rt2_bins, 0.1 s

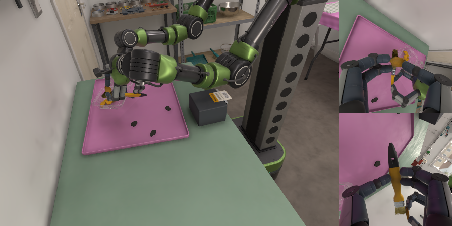R 655 196 933, -16 85 -50, -63 31 72, 15, tips 0 -17 129, 12 16 130, -12 15 130. L 741 253 1013, 49 -37 -79, 15 -85 50, 19, tips 0 21 129, 12 -18 130, -12 -12 131. Base. Camera 663 900 1411, -14 -75 -64, -97 25 -7

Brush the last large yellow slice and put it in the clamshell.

0 125 127 127 128 128 128 255 128 128 128 128 128 128 128 128 128 128 128 128 128 128 128 247 128 128 128 128 128 128 128 128 128 128 128 128
